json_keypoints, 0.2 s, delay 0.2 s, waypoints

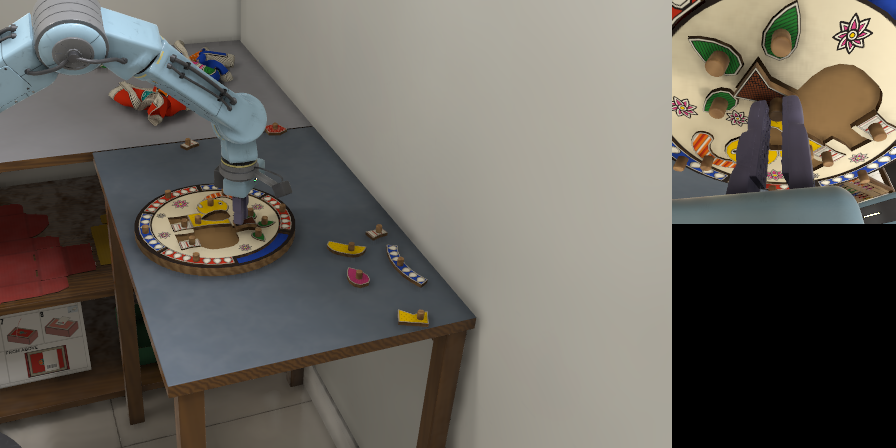R 648 -58 50, 0 -1 -100, -62 -78 1, 11. Base. Camera 292 -1278 831, 35 77 -53, 92 -38 6
{"arm": {"points": [647.9, -56.9, 169.7, 657.6, -46.3, 49.6, 638.7, -70.2, 49.9]}, "base": [0.0, 0.0, 0.000]}

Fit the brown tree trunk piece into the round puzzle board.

{"arm": {"points": [647.7, -56.6, 164.2, 654.1, -50.2, 44.1, 641.7, -65.8, 44.3]}}
